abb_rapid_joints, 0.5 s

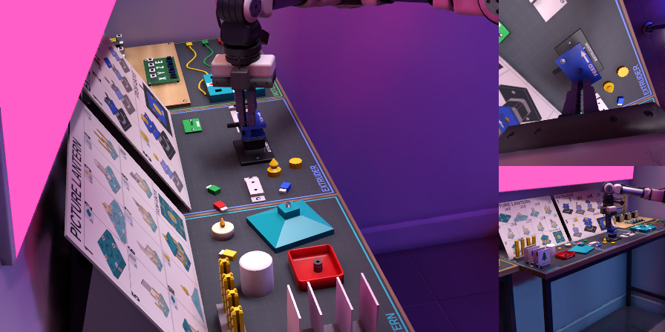R joints 42 83 -81 104 85 -101 158, 734 74 88, 0 -1 -100, -99 13 0, 7. Torso joints 585. Camera 614 1486 763, 8 -87 -48, -100 -5 -7
MoveAbsJ [42.3,83.1,-80.7,103.7,85.0,-100.8,158.0], vmax, fine, tool0;
g_MoveTo 6.7;
Set_torso [584.9];

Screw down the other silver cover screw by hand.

MoveAbsJ [42.5,83.3,-80.7,103.7,85.6,-100.4,152.6], vmax, fine, tool0;
g_MoveTo 21.7;
Set_torso [583.5];
